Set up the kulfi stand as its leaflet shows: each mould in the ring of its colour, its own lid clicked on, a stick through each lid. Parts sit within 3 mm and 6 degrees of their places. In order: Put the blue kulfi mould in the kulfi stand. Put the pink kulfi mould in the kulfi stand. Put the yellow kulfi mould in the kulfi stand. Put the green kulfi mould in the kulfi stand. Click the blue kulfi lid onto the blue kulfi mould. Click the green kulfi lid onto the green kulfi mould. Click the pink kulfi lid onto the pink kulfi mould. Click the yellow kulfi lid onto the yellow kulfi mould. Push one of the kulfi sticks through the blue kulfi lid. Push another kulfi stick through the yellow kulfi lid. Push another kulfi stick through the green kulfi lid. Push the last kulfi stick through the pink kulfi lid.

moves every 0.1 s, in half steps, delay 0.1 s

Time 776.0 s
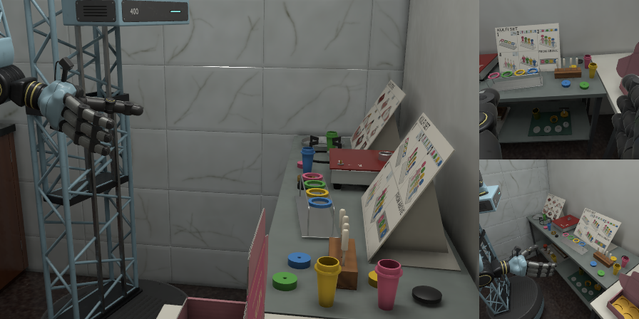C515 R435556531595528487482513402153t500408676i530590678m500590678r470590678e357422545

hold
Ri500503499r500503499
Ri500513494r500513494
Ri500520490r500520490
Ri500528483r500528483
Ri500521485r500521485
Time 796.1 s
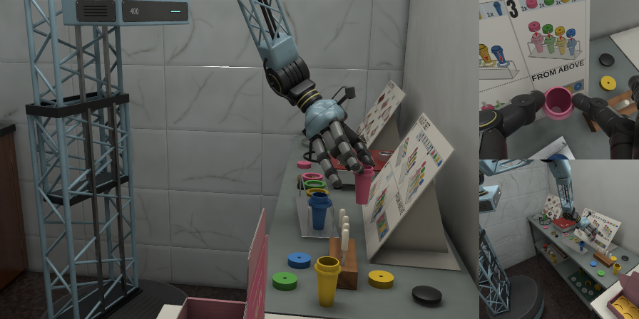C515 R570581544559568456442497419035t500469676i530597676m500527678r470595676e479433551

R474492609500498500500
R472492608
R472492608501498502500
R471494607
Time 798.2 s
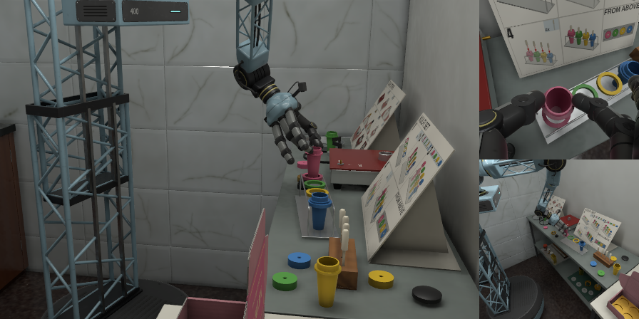C515 R551589606560568458444498417035t500469676i530597676m500527678r470595676e502448568

R498554501
R498534501
R498524501
R500512500
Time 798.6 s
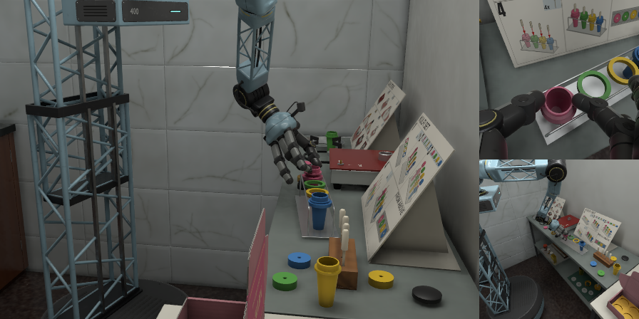C515 R551602607560568458444498417035t500469676i530597676m500527678r470595676e504460569

hold
R500500500
hold
Rt500506499m500492498
Rt500502500m500497500
Rt500499500m500501500
R500500500500502500500
Rt500499500m500501500
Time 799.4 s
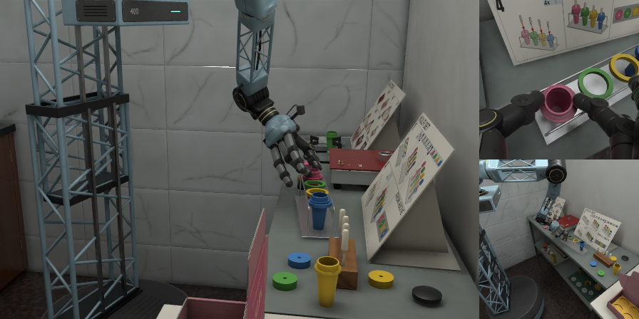C515 R551603607560568458444498417038t500468676i530597676m500529678r470595676e504462569

R500502500500502500500t500499500
R500498500500502500500t500497500m500503500
R500480500t500493500i500509495m500507500r500510495
R501458493t500493500i500516491m500507500r500517491
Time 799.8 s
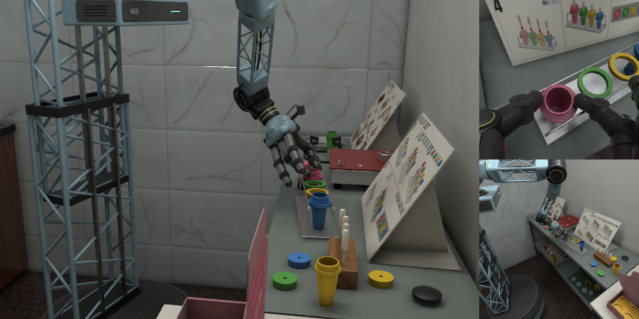C515 R551603607559568457443498418042t500466676i530597676m500531678r470595676e504462570

R498448463500506500500t500496500i500516490r500519489
R493452428500512500500i500513491m500502500r500516489
R491468400500518500500i500510493r500511491
R489480392500520500500i500510492r500509492
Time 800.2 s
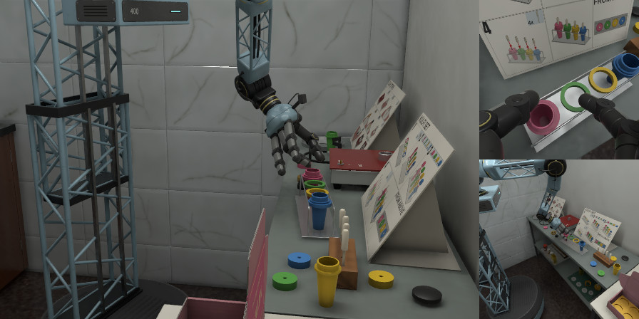C515 R550593597557568454439498421052t500461676i530616665m500537678r470616664e500452566

R489488388500520500500i500507494r500506495
R489492388500522500500r500504497
R490494385500524500500
R489494388500524500500i500501499
